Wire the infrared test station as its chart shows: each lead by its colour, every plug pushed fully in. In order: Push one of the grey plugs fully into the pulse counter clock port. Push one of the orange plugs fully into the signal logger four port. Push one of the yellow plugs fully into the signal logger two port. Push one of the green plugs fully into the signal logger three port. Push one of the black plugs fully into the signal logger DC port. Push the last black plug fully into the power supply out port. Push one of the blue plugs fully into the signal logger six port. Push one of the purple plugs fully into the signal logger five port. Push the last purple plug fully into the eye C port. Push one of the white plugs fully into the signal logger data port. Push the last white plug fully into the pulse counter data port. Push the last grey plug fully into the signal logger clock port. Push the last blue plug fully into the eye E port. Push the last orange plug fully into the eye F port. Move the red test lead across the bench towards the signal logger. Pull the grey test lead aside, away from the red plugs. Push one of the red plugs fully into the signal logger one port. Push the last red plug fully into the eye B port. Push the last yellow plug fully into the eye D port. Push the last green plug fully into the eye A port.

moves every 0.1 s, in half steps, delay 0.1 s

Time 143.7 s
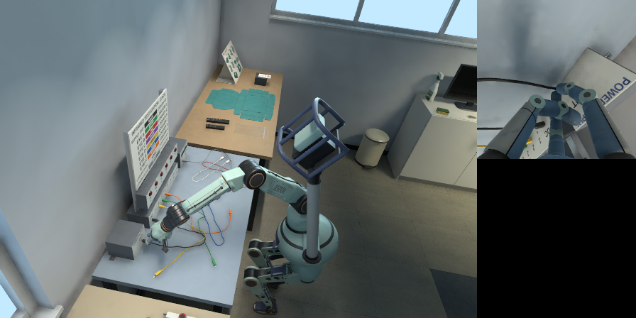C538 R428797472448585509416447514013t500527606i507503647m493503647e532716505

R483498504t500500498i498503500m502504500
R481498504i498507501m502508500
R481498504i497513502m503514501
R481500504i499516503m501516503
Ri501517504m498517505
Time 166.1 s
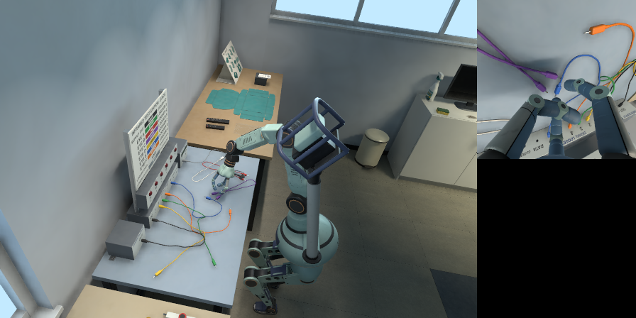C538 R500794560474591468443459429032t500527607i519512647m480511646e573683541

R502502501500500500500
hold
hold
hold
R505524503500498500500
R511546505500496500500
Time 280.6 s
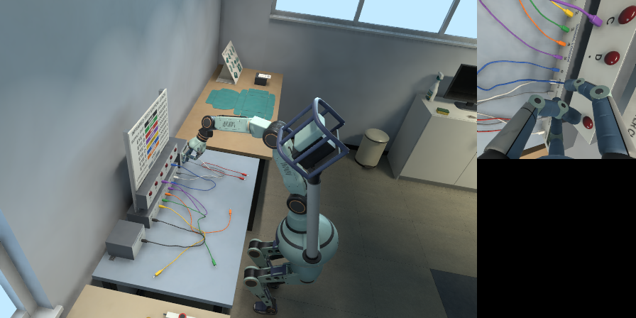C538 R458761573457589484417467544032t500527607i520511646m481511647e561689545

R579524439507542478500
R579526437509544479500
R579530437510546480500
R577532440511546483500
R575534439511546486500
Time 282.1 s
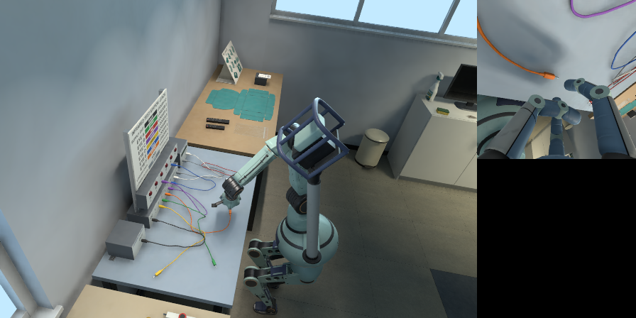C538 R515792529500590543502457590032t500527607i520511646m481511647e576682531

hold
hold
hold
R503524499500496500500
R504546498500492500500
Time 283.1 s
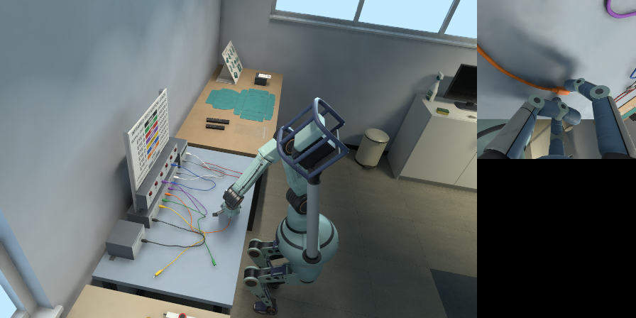C538 R516805529500590543499457590033t500527607i520511646m481511647e569685528

R500506500
hold
Rm499500499
Ri500499501
Rm498499499
Rm499499500
R501500503500496500500m500500501
R502496504500494500500i501498501
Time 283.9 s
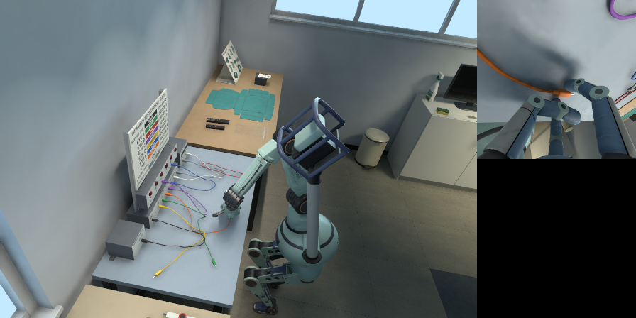C538 R516806529499590543499457590033t500527607i519511647m479511646e568685528

Ri502499501
Ri501500500
Ri500501499
hold
Ri492496499m507496500
Ri489494497m511494497
Ri489494496m511494496
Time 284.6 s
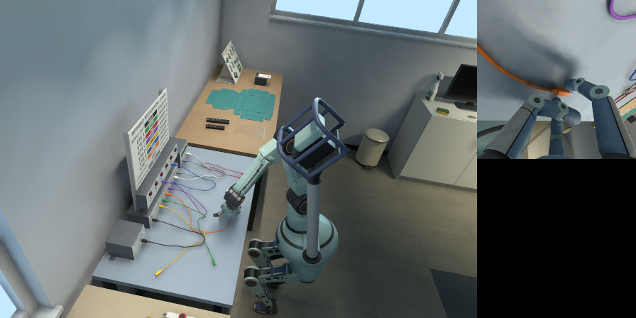C538 R516805529498590543497457590032t500527607i519510647m481511647e569684528

Ri488494495m512493495
Ri488494494m512494494
Ri487496493m513495493
Ri487498494
hold
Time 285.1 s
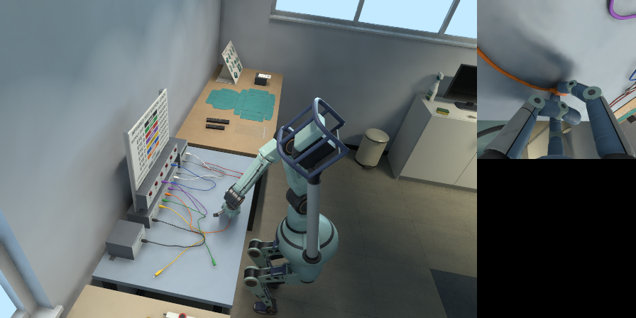C538 R516805529498590543497457590018t500527607i511503644m488504645e569684528

Rt500500498m512498494
Rt500499497
hold
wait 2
R503482525
R507462552498498499500
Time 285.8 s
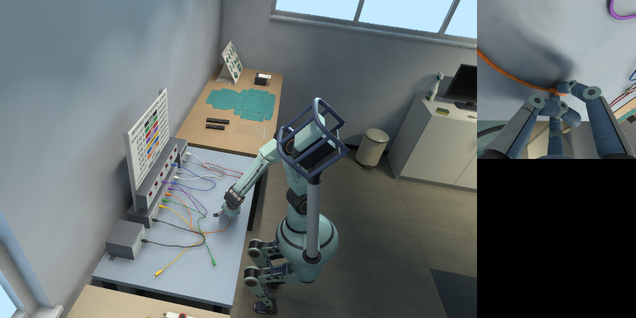C538 R516805529498590543497457590017t500526604i511503644m488503644e569684528

R507452566496492500500
R506454565494486498500
R505470541496490500500
R501490513
hold
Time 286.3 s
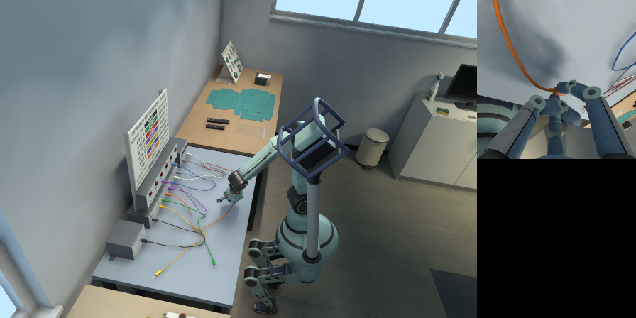C538 R518795543496592539491461591017t500526604i511503644m488503644e583680534

hold
hold
R499482531496490500500
R498460565491478499500
R493450588487470501500
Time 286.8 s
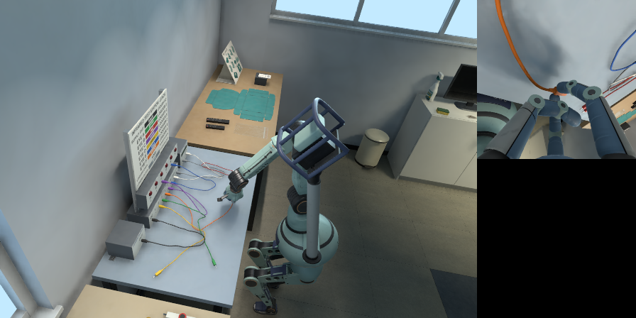C538 R518794546495592538487461591017t500526604i511503644m488503644e586680534

R486448596483464504500
R475448598483458504500
R466446597485456505500
R453444588487452509500
R441442576487452513500
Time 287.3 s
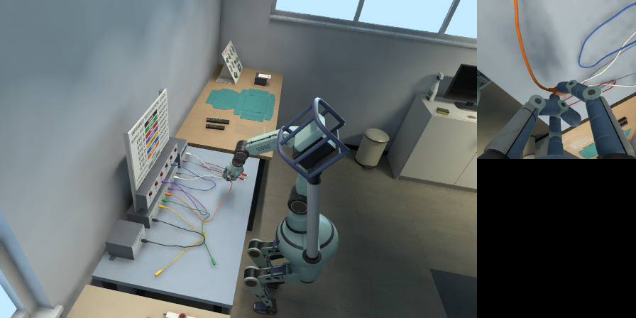C538 R513779571482596520457474587017t500526604i511503644m488503644e594678530

R429442562489450514500
R419444545490450515500
R407450533491452518500
R400460526493454519500
R394478517494458520500
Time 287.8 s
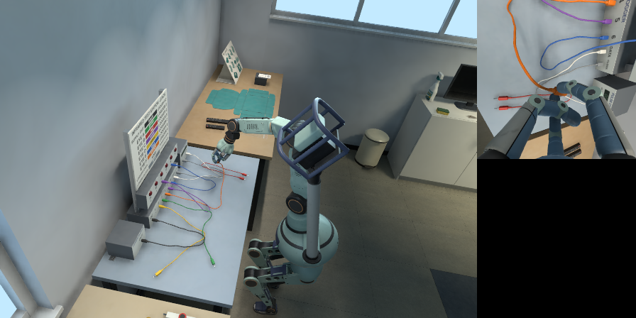C538 R492764586465594497426475563017t500526604i511503644m488503644e579681537

R388494511495462523500
R387512506496466521500
R389526502497470519500
R397532501497478515500
R413530501498488511500
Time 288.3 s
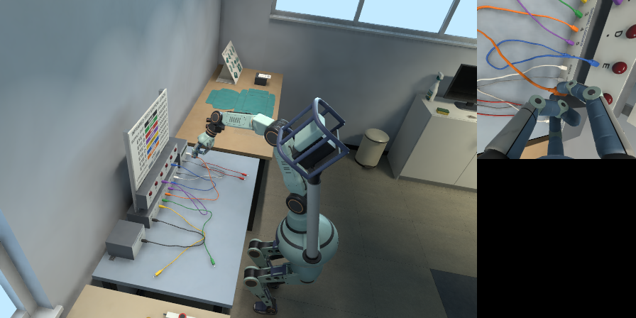C538 R462763589454586479414463536017t500526604i511503644m488503644e559691552

R441522503
R464516501501498503500
R482510498
R494506498
R498504499
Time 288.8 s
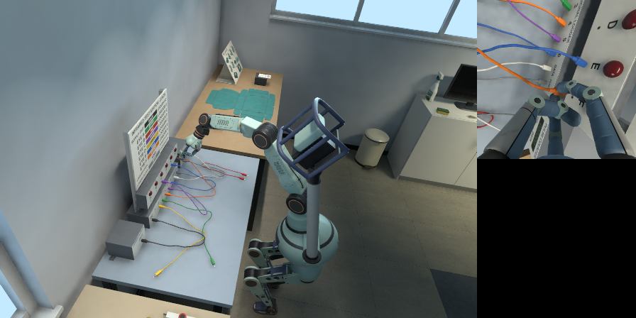C538 R447768590451584475414459531017t500526604i511503644m488503644e549700558

hold
hold
hold
hold
R498500506
R498500511
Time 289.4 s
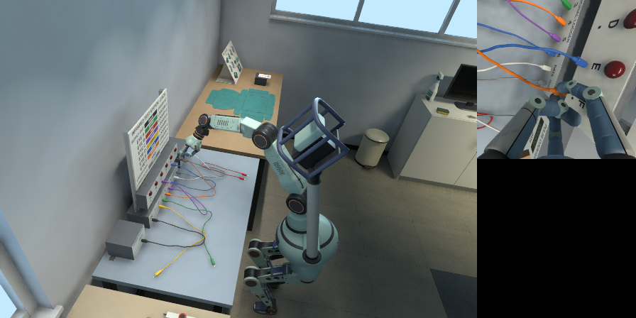C538 R447768590451584475414459531017t500526604i511503644m488503644e549700558

R498500511499500497500
R496498509t500500501
R496498507
R493500503t500501502
R492500502
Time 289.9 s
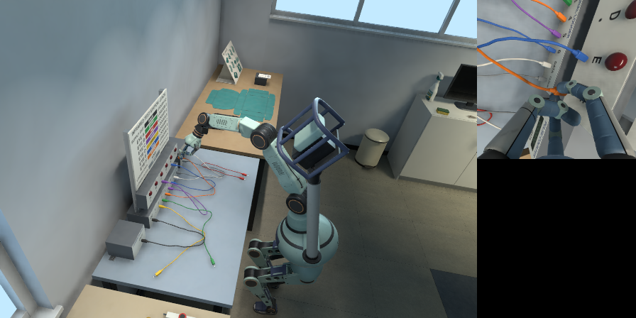C538 R446768592452584475414460531017t500526605i511503644m488503644e547702560

R490500501497500501500
R491500503482500503500
R491502506468500506500
R490506508462500507500
R490504508468500506500
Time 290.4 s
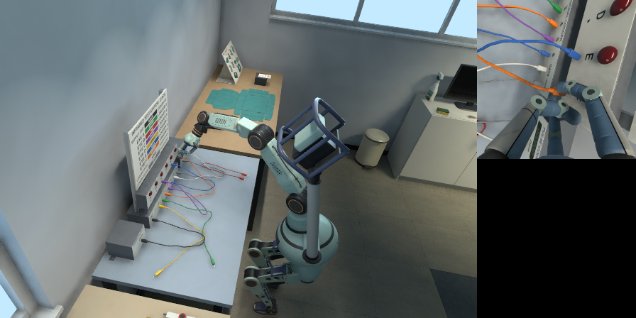C538 R444768593450578463415463537018t500527606i511501644m488502644e544706564

R492502502500500500500
R492500495535500494500
R493496488552500493500
R493496493549500494500
R493498500511500498500
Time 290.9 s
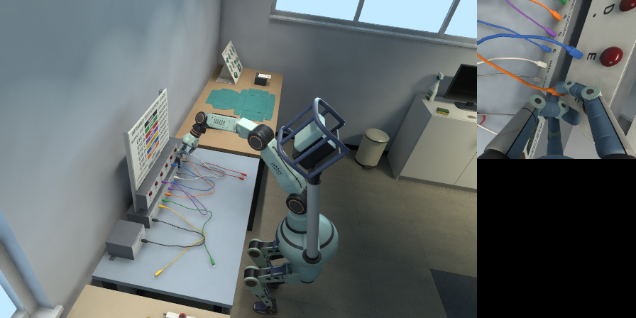C538 R443768593452585476414460530017t500527606i510500643m488500644e544706562

R494502506469500504500
R495506508452500507500
R493506507457500508500
R492502502491500503500
R495500497525500497500
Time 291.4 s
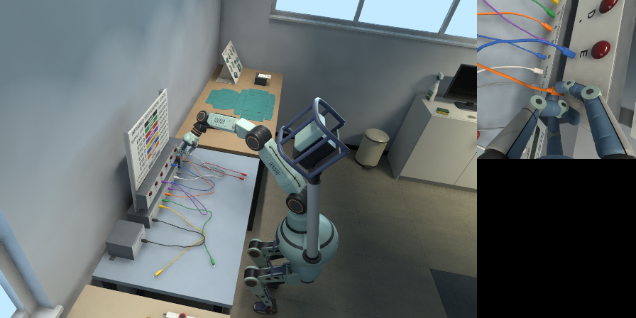C538 R442768594450575458415465539018t500527606i511498643m488500643e542711568

R500498493534500496500
R502498494527500496500
R501500498516500498500
R501500498506500499500
hold
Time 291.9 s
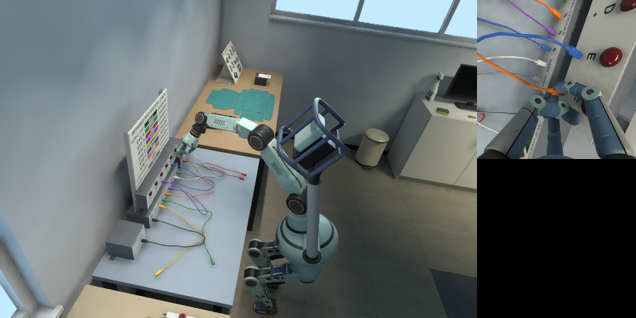C538 R443768593452584475414460531018t500527606i510500643m488501644e544705562

hold
hold
hold
Rt500499498i507504499m493504499
hold
Rt500500499i507504499m493504499
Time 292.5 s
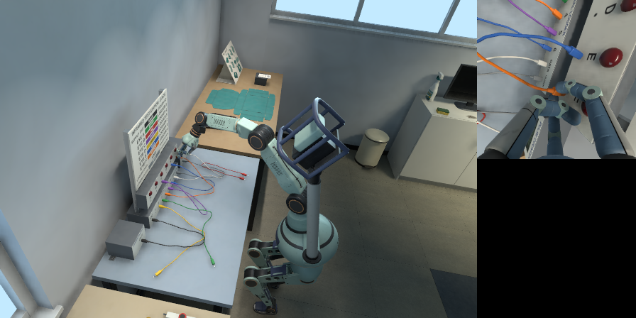C538 R443768593452584475414460531020t500527605i512502643m486502643e544705561

Ri509506500m491506500
Rt500500501i504505502m498504502
Rt500500502i500504504m502504504
Ri496502503m505501503
Rt500500502i497501502m504501502
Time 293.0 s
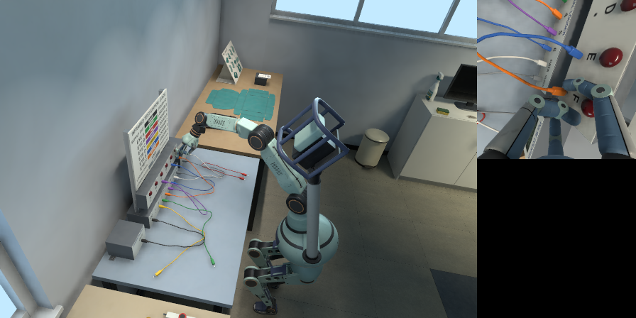C538 R443768593452584475414460531031t500527606i520509645m480509645e544705561

Ri498500501
hold
Rm501500500
hold
R503500499
R522494500
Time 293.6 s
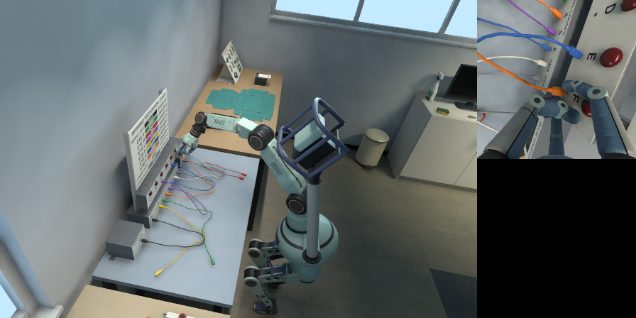C538 R443768593452584475414460531028t500527608i517509646m483509646e544705561

R538486500
R531488501
hold
hold
hold
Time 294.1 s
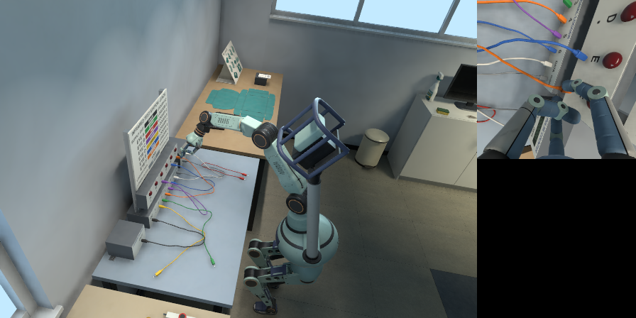C538 R448766593452584475414460531028t500527608i517509646m483509646e549701560

Ri492496501m508496501
hold
R500500500i492496500m508496500
Ri494497499m505497499
Rm503498499
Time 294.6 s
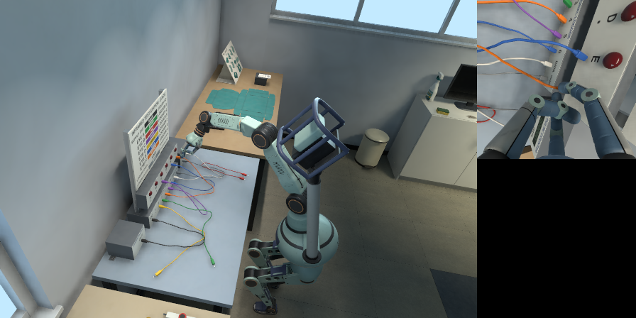C538 R448766593452584475414460531017t500527608i510505647m491506647e548701560

hold
hold
Rt500500499
Rt500500498
Rt500500498
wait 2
R497506498t500500501
R495510497
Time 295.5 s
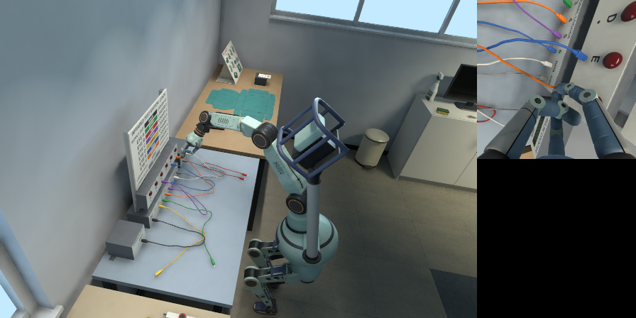C538 R448766593452584475414460531014t500527606i507504647m492504647e549701560

R492508497t500500502
R490502501
R487498501t500500498m501500500
R484498502i499503500m502502500
R483498504i499507501m503506501
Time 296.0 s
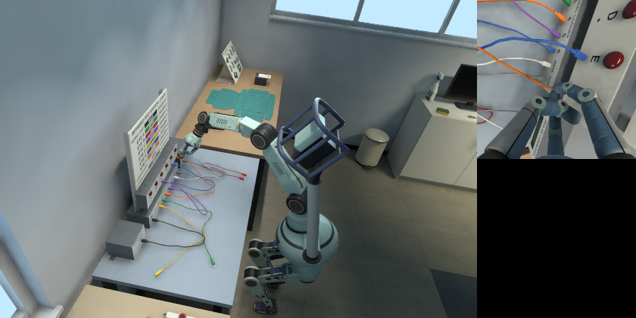C538 R446767593453584475413461531012t500527606i507500646m492500646e547702560

R483498504i498512502m503511502
R484502502i499515503m502515503
R486504500t500500501i500517504m500517504
hold
R487504501
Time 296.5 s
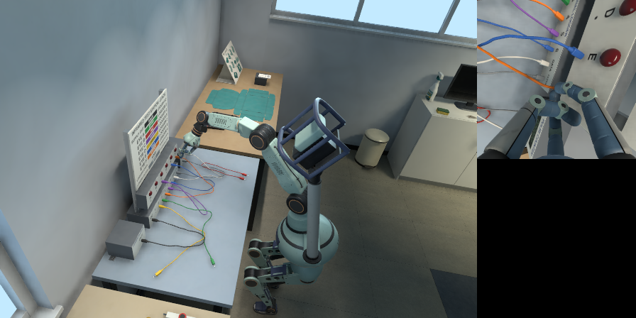C538 R445766593453584475413461531012t500527605i508501646m493501646e546704561

hold
Rt500500501i499504500m500505500
R488504500t500500499i499507501m500508500
R504504498t500500498i498511501m500511500
R520498499i498515502m501516502
R514478516i498516502m502516502
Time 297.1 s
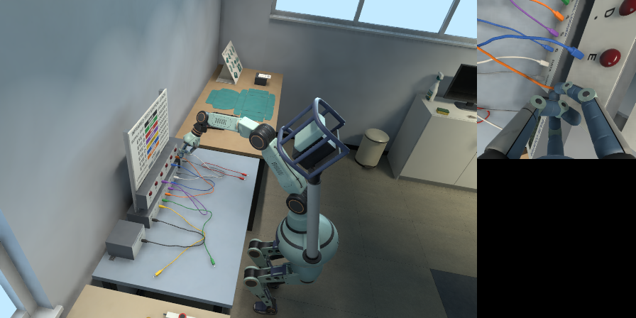C538 R445766593453584475413461531012t500527605i507502646m492502646e546703561

R497458534i498510501m502510502
R494472527t500500501i500496500m501495500
Rt500500502i500489499m501489499
R500498500i500489498m501488498
Rt500500502i499493498
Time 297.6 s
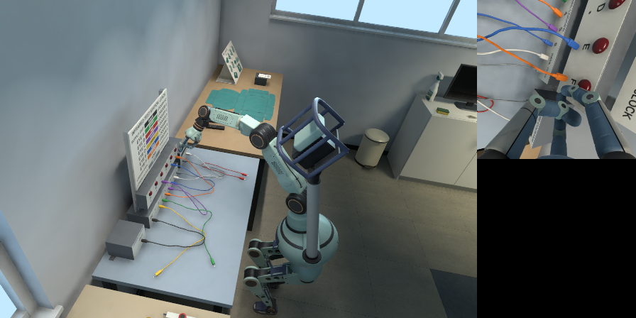C538 R446761598452584475414460531020t500527605i507511648m492511648e547704563

Rt500500502i509502500m491502500
Ri508504500m492503500
Rt500500499i508504500m492504500
Rt500500498i507504500m492504500
hold
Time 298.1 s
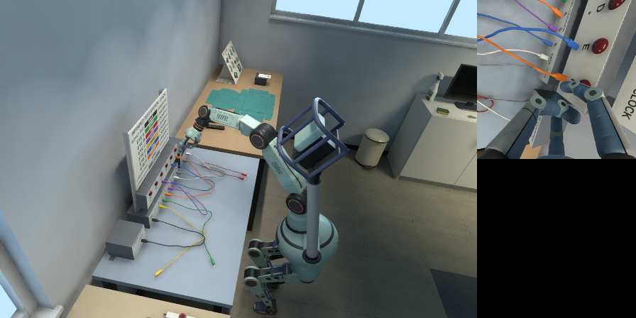C538 R446760598452584475414460531024t500527607i514508647m486508647e547704563

Ri504502500
hold
Rt500500501
Rt500500502
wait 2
R521496497496506495500
R544492495492516490500
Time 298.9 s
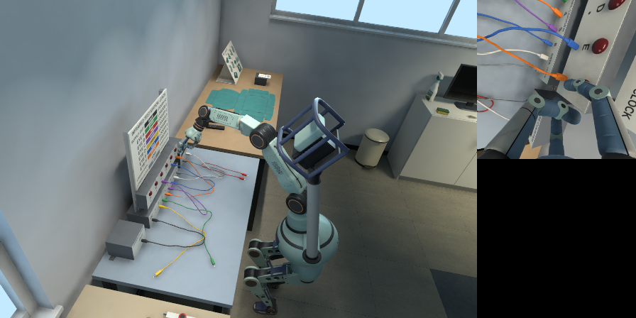C538 R446760598452584475414460531032t500527607i520511647m480511647e547704563

R560494496485534479500
R566500497476552468500
R565504499473560464500
R565508499476562463500
R565512499479562463500
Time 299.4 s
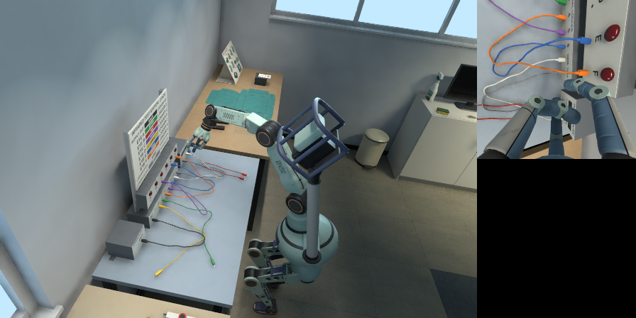C538 R462760597462589476426486565032t500527607i520511647m480511647e554697559

R562514499480564461500
R560514503484564461500
R559516505486566463500
R558518502488566464500
R556520502490566463500
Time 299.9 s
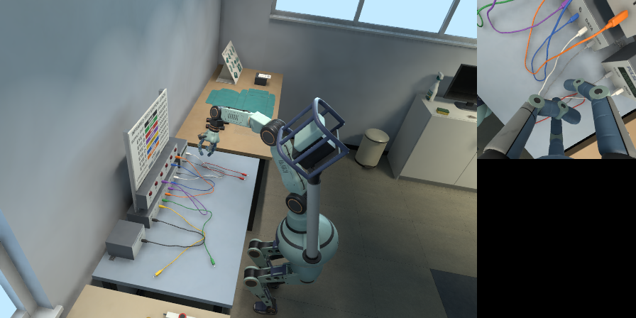C538 R480764597480595477478518596032t500527608i520511647m480511647e558693556

R556522505493568462500
R555522507497566465500
R555524507500566467500
R558526506501568465500
R555526507504568464500
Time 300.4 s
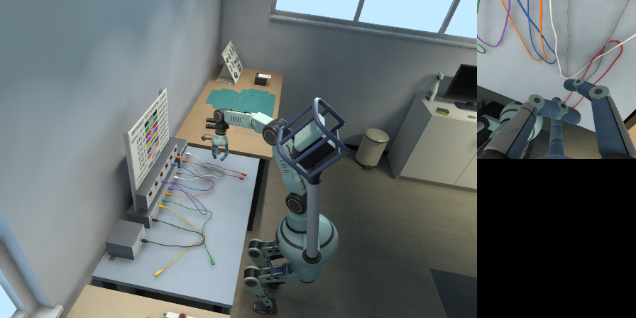C538 R496770598497598479546520587032t500527607i520511647m480511647e560692555

R554526509508568465500
R554528509510566466500
R554530509512566467500
R554534509514568466500
R554534509517566466500
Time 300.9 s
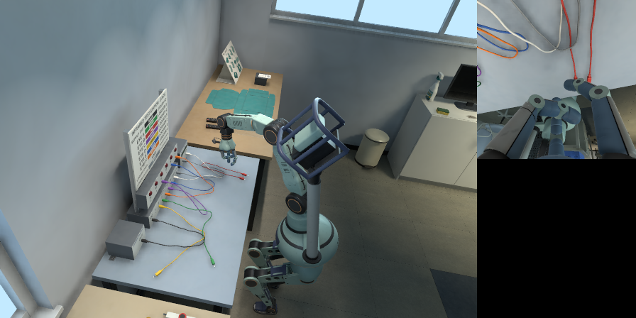C538 R511778600516597481591493541032t500527607i520511647m480511647e561692555

R554536509519566467500
R550538508522564469500
R542538508523556472500
R533536507521548475500
R524532503512530484500
